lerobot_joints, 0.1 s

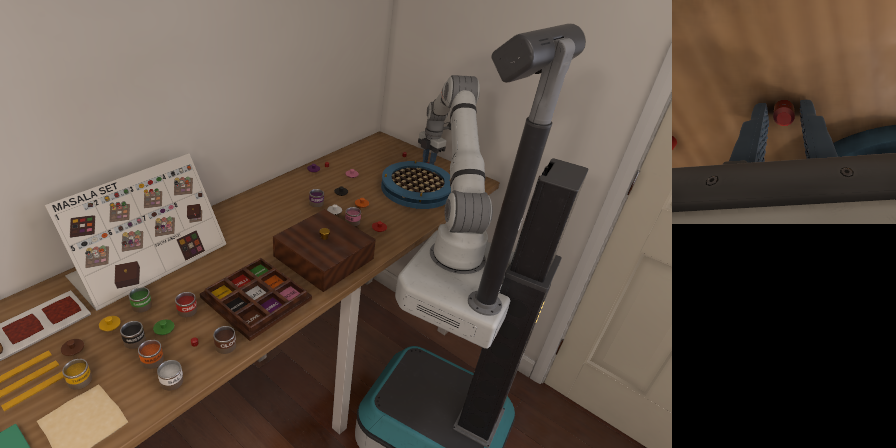R joints 59 52 76 0 52 54, 400 -558 878, 0 0 -100, -92 39 0, 27. Torso joints 509. Base. Camera -235 1210 1859, 42 -70 -58, -84 -54 5
{"j1.pos": 58.7, "j2.pos": 51.6, "j3.pos": 76.2, "j4.pos": 0.2, "j5.pos": 52.0, "j6.pos": 54.2, "grip.pos": 25, "t1.pos": 509.3, "forward.pos": 0.0, "left.pos": 0.0, "turn_left.pos": 0.0}

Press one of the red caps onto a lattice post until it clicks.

{"j1.pos": 58.7, "j2.pos": 51.8, "j3.pos": 76.1, "j4.pos": 0.2, "j5.pos": 52.0, "j6.pos": 54.2, "grip.pos": 0, "t1.pos": 509.3, "forward.pos": 0.0, "left.pos": 0.0, "turn_left.pos": 0.0}
